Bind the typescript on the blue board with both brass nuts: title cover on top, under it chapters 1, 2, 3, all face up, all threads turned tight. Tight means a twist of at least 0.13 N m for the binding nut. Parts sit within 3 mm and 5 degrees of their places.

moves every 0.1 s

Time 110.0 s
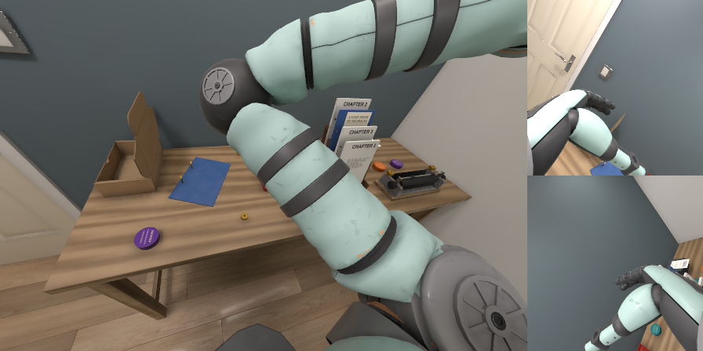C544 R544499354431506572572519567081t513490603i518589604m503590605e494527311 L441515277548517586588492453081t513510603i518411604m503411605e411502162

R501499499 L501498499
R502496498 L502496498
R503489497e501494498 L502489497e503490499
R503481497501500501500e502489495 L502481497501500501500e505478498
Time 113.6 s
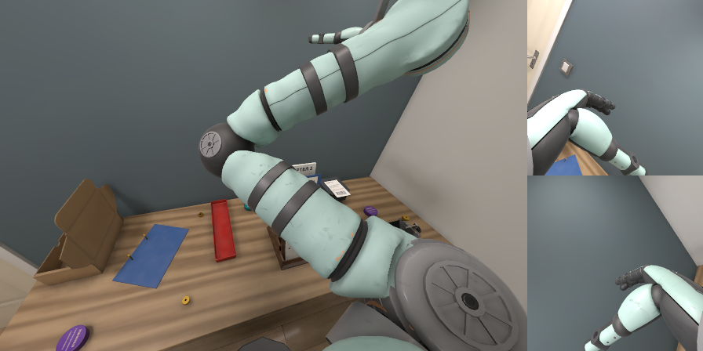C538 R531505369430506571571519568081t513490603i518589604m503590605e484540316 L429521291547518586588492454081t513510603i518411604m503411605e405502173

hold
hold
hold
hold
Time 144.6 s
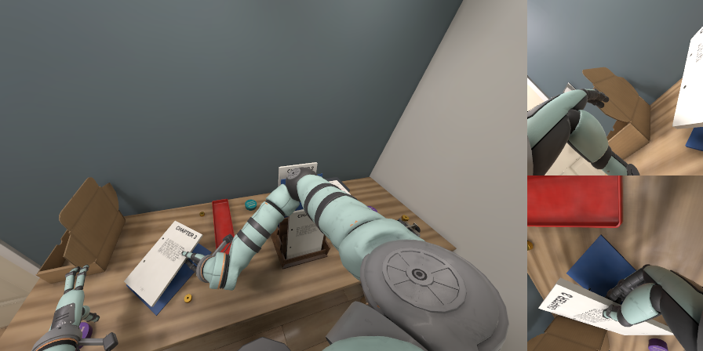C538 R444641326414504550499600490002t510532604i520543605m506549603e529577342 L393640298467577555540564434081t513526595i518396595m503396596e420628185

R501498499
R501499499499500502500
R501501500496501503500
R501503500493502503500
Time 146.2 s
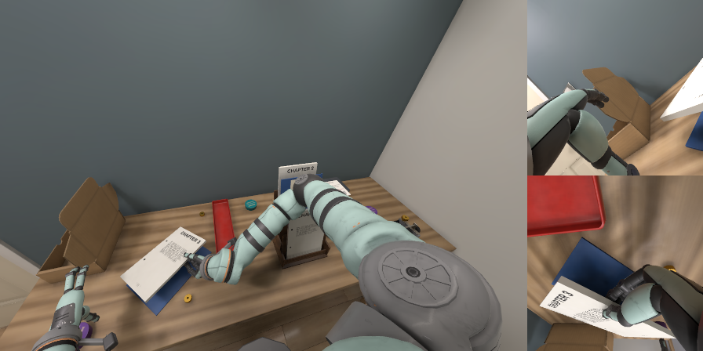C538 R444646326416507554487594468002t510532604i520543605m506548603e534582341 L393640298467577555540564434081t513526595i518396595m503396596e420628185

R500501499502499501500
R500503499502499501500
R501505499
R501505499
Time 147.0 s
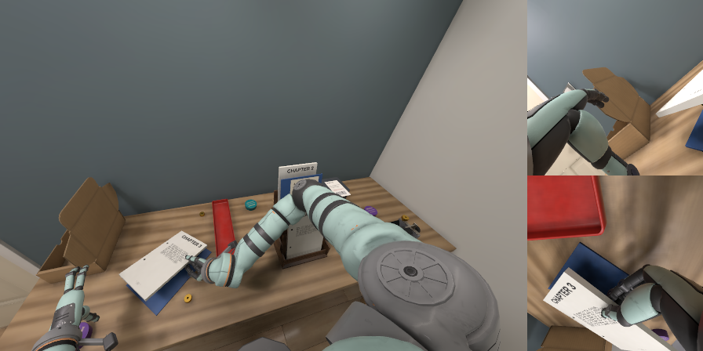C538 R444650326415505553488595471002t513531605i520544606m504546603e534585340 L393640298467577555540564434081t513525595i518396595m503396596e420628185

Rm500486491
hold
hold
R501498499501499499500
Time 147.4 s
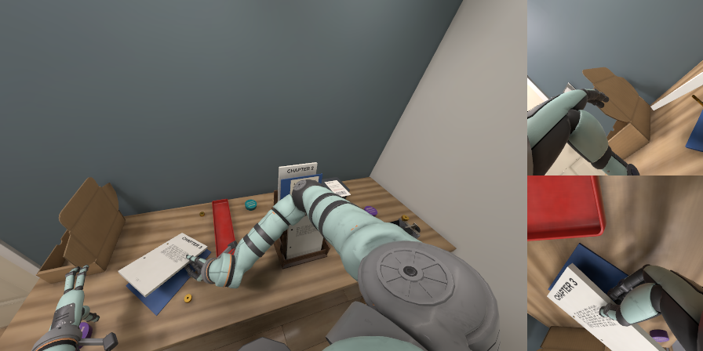C538 R444651326415505553488595471002t515531605i520544606m504545602e534585340 L393640298467577555540564434081t513526595i518396595m503396596e420628185

R501498499503499498500
R500498500504499498500
R500498500504499498500
R501498500505499497500t510539475m500488492
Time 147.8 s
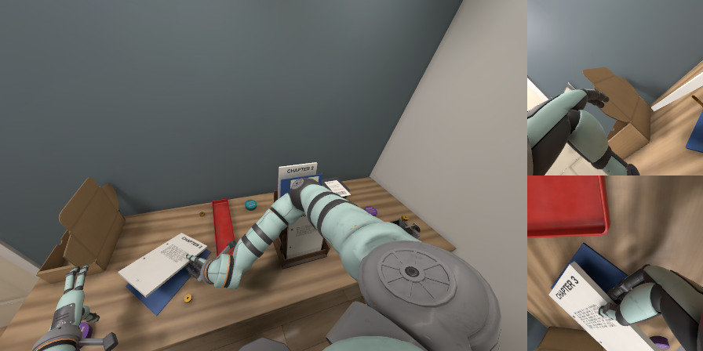C538 R444650326414505551492597477001t517531605i520545606m504545602e532584340 L393640298467577555540564434081t513526595i518396595m503396596e420628185

R501498500505499497500
R501498500505499497500
R500498500505499497500
R500499499505499498500
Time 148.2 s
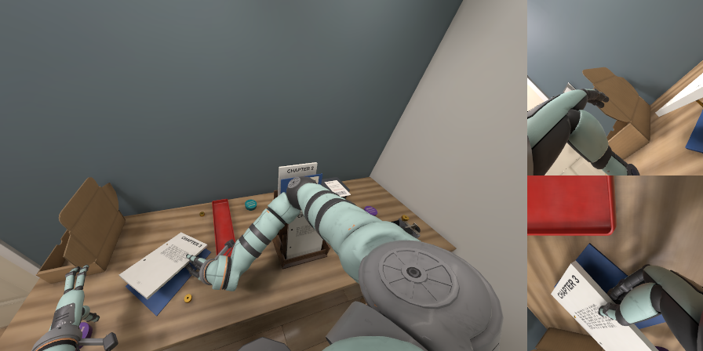C538 R444650327414506550497599484001t516531605i520545606m504544602e530583340 L393640298467577555540564434081t513526595i518396595m503396596e420628185

R500499499505500498500
R501500499505500497500t508539475m501489493
R501500498505500497500
R500500498504500498500
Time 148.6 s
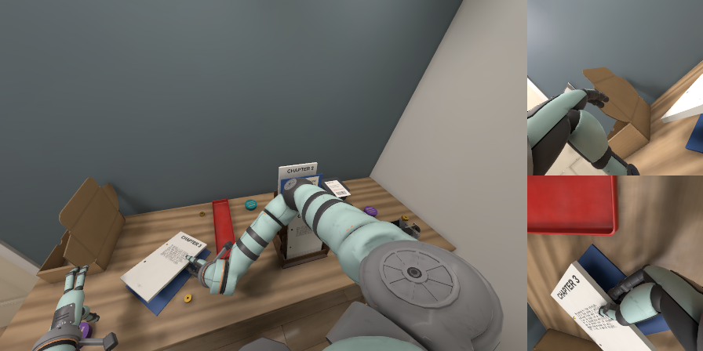C538 R444651326414506551502600492001t516531605i520545606m502544601e528584339 L393640298467577555540564434081t513525595i518396595m503396596e420628185

R500500499503500498500e493499498
R501499499502500499500e494498499
Rt507539476
hold
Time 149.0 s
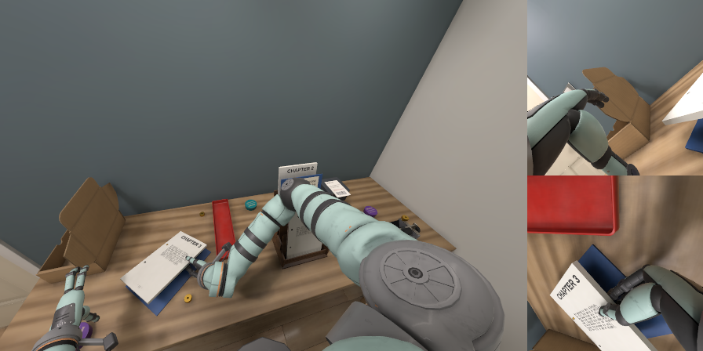C538 R444652326414506551503600494001t516531605i520545606m502544601e526583339 L393640298467577555540564434081t513526595i518396595m503396596e420628185

R500498500
hold
R501497500
R501496501499500499500
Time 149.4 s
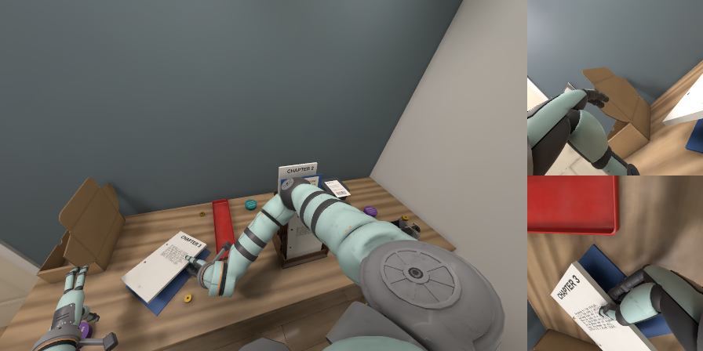C538 R444651326414506551504600494001t516531605i520545606m502544601e526583339 L393640298467577555540564434081t513526595i518396595m503396596e420628185

R500497500501500498500t506539476
R500498499504500497500
R500499499505500497500
R500499499505500498500
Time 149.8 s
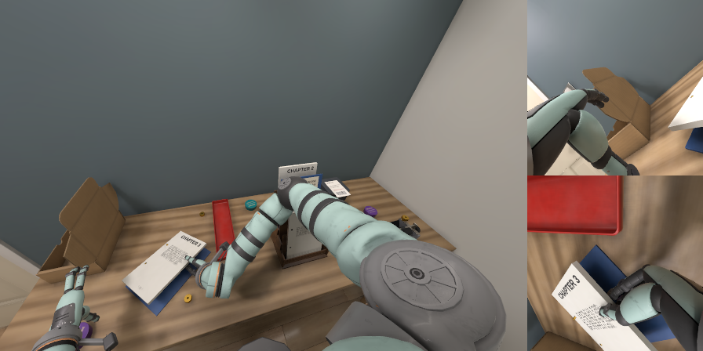C538 R444651326414508551508600499001t515531605i520545606m502544601e524582339 L393640298467577555540564434081t513526595i518396595m503396596e420628185

R500499499505500498500t505538476m502489494
R500499499504500498500
hold
R501498499m500490494
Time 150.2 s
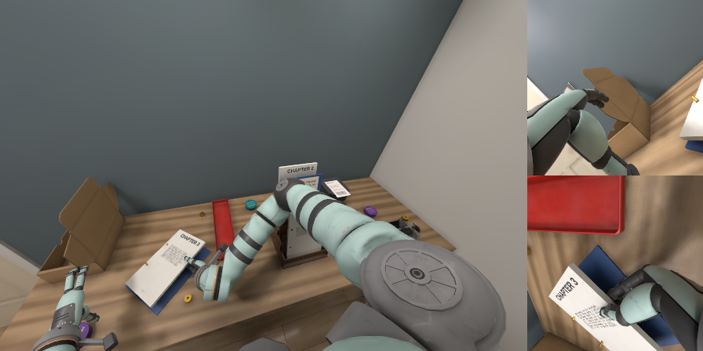C538 R443652326414508551511599503002t514531605i520545606m505545602e522583338 L393640298467577555540564434081t513525595i518396595m503396596e420628185

hold
hold
R501500499499500498500t504527487i496483491m500493496
R500501500496500495500t501507498i499496498m500498499
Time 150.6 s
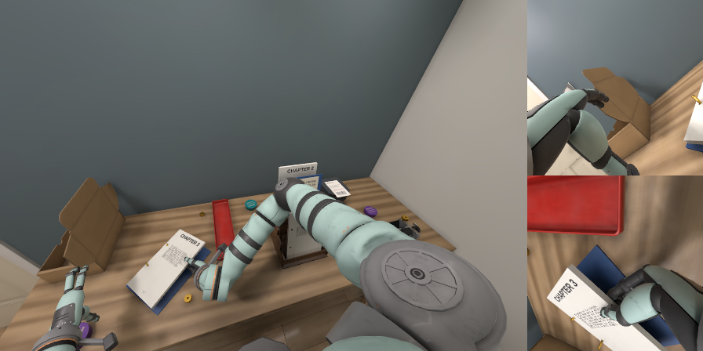C538 R443652326415510551513599502002t513531605i520545606m504546602e522583338 L393640298467577555540564434081t513525595i518396595m503396596e420628185

R500502501493501492500t500499500i500501500m501500500
R500503501490501489500t500498500i499501500m500501500
R500503500489501487500t500498500i499501500m500502500
R501502499489501486500t500498500i499502500m500502500
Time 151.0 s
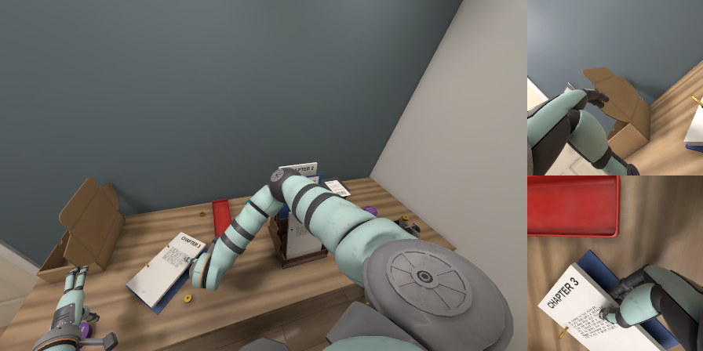C538 R443655326419532549530595488007t513528605i519548606m504548603e518576339 L393640298467577555540564434081t513525595i518396595m503396596e420628185

R503502498488501485500t500494500i500509500m500508501
R505501498488501486500i500511499m501512502
R507500497490501489500i501510498m501513501
R509500496493501491500m501511501
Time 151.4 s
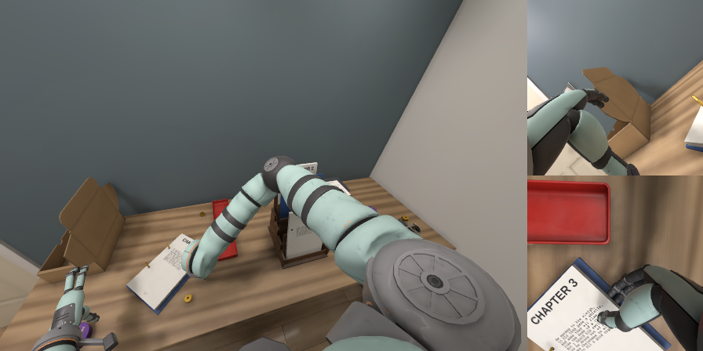C538 R446656326427552544545585474023t513523605i519558605m505559605e513567339 L393640298467577555540564435081t513526595i518396595m503396596e421628185

R509498495496500495500i501500500
R510495494498500498500t499500499i500498500
R512488494i500497501m500504502
R512481494500499501500m500499501
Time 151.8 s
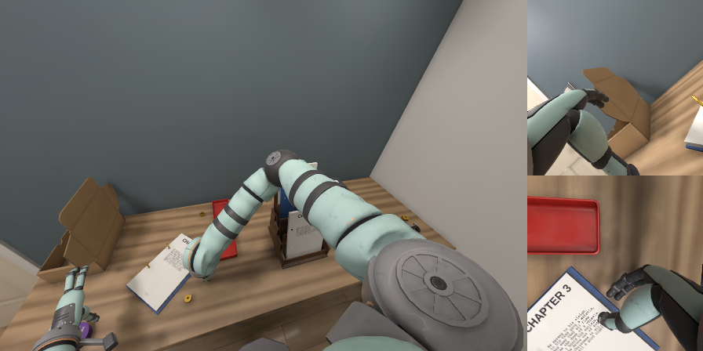C538 R450653323429557542549582470026t513523604i520557605m506565606e514564340 L393640298467577555540564434081t513526595i518396595m503396596e420628185

R514481495500495503500i500498500m500494500
R517485496500492506500m500492499
R521491497500489509500i500499500m500493500
R524496497500486511500m500496500
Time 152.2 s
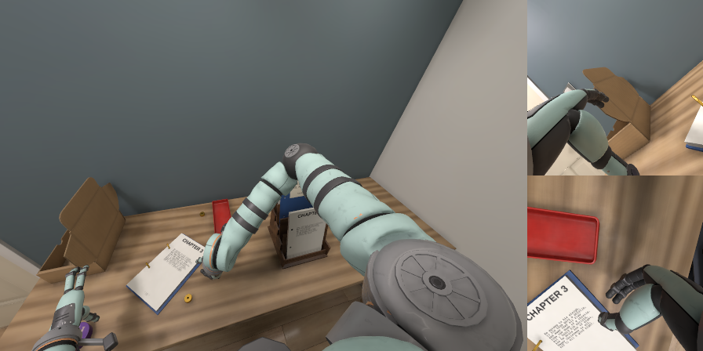C538 R458648321419549531544587477021t512523604i520556605m505557605e525561344 L393640298467577555540564435081t513525595i518396595m503396596e420628185

R528497496501485511500m500498500
R531496496502485511500
R534495496503485511500
R537494496503486511500
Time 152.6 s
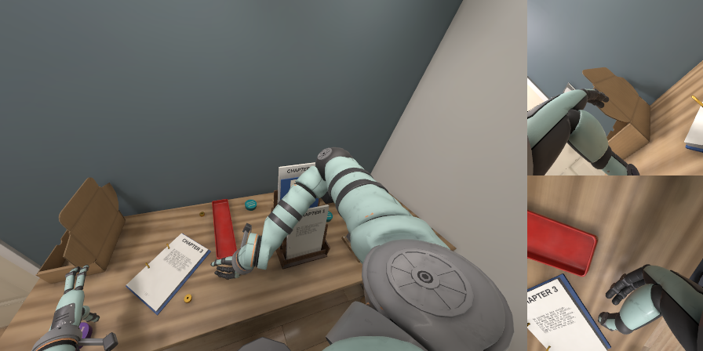C538 R469646319408536515534593487021t512523604i520556605m505556605e547564346 L393640298467577555540564434081t513525595i518396595m503396596e420628185

R541492496505486511500
R544491497506486511500
R547489498507487511500
R549488498509489511500
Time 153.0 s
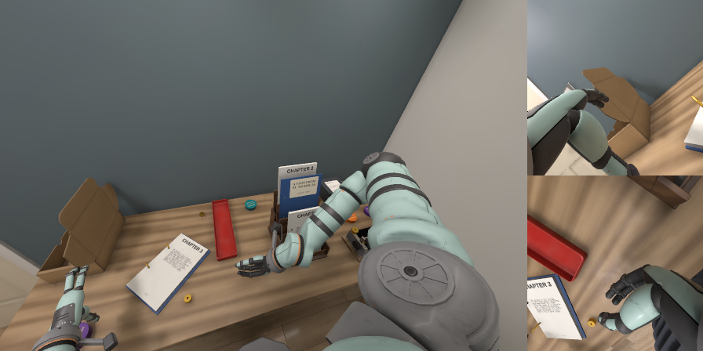C538 R490642318402518496518598503021t512523604i520556605m505556605e574562340 L393640298467577555540564434081t513526595i518396595m503396596e420628185

R547488499509490510500
R542488500509492508500
R535490500508494506500
R528491501506496505500
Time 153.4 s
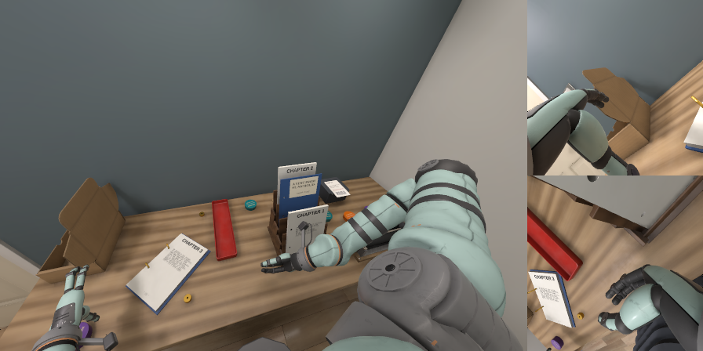C538 R508637318401509487507598516021t512523604i520556605m505556605e596557326 L393640298467577555540564434081t513525595i518396595m503396596e420628185

R524492502506497504500
R523493501506497504500
R527491501508497505500
R533488502509496505500
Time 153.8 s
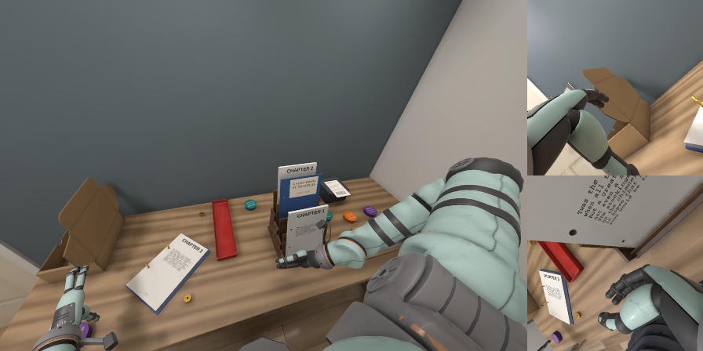C538 R520634319401505484500596527021t512523604i520556605m505556605e603551318 L393640298467577555540564434081t513525595i518396595m503396596e420628185

R540485505511496506500
R545483506513496506500
R548481509514497506500
R548481512515497506500
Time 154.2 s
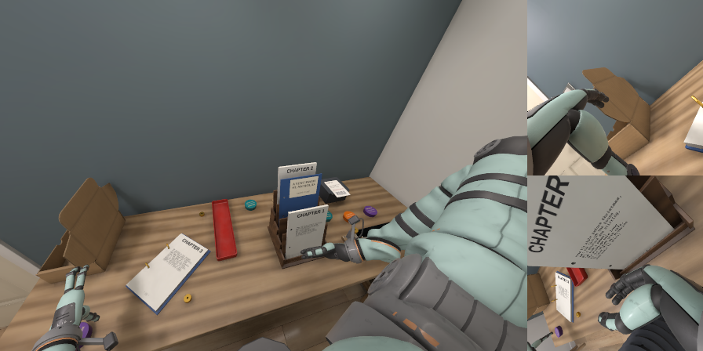C538 R540627323402500479491589545021t512523604i520556605m505556605e603538314 L393640298467577555540564434081t513526595i518396595m503396596e420628185

R547481516516498506500
R545480520517499506500
R542480524518499506500
R538480528519499506500
